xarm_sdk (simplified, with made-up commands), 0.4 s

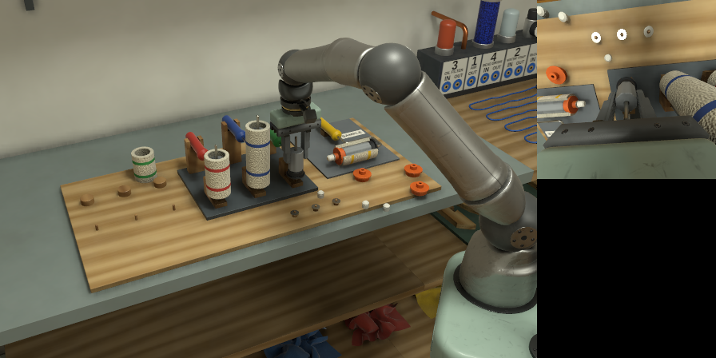R 524 -178 106, -1 -1 -100, 71 70 -1, 36. Base. Camera 144 995 825, 30 -79 -54, -94 -35 -1
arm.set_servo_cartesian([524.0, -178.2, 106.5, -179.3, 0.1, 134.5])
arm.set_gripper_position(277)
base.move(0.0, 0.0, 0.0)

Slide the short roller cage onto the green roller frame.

arm.set_servo_cartesian([524.0, -178.0, 106.7, -179.3, 0.1, 134.5])
arm.set_gripper_position(431)
